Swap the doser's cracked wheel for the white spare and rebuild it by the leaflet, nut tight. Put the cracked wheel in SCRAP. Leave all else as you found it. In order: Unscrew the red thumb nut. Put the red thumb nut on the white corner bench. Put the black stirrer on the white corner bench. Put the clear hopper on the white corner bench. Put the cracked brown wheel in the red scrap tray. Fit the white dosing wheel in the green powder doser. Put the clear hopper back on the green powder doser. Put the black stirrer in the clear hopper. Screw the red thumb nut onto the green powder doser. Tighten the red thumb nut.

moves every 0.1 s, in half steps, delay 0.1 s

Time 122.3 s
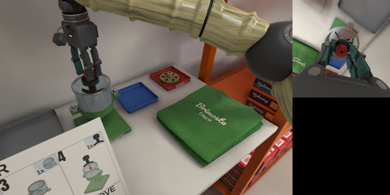C539 R452577377500600500419500558043e563544336

R498500499500396500500
R500500500500398500500
R500498500500398500500
R500500500500404500500
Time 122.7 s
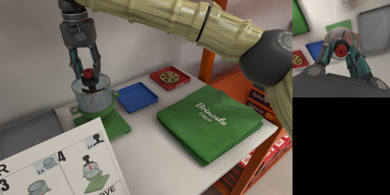C539 R452577377500600500401500484043e563549339

R501500498502440501500
R500500500503478499500
hold
R498500499500500500478
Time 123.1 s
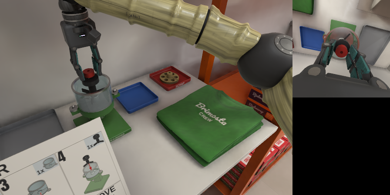C539 R452577377500600501414500449043e563551340

hold
hold
hold
hold
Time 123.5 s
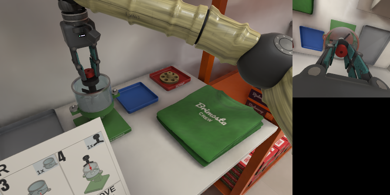C539 R452577377500600501414500449031e563551340

hold
R498498499498544499500
R500498500498588499500
R501498498500604500500
R501498498500604500500
